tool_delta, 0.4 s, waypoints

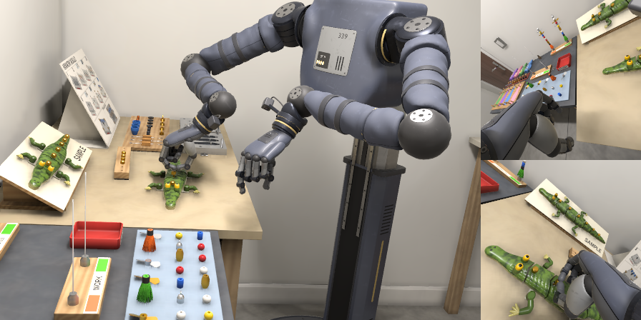R -135 482 1419, -5 100 0, -100 -5 -3, 0, tips 18 37 107, 20 52 108, 7 43 74, -10 41 67, -21 39 60. L 70 424 1189, 0 100 0, 81 0 59, 34, tips 15 -13 124, 15 -80 125, 6 -43 74, -10 -41 66, -21 -39 60. Base. Camera 527, 3 29 96, 100 -9 0

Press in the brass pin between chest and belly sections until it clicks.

R498504502500500500501t500505499i500499500m500500500r500500499l500500500 L500500500500500501501t500500500i500500500m500499499r500500499l500500499 B500500500
